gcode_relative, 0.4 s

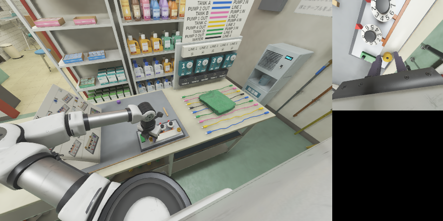R 562 -60 66, 0 0 -100, -73 -68 0, 34. Base. Camera 244 -29 629, 64 -24 -73, -36 -93 0

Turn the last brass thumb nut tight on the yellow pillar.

G91 G1 X0.2 Y0.2 Z0.5 A-0.2 B-0.4 C23.7 S34.2
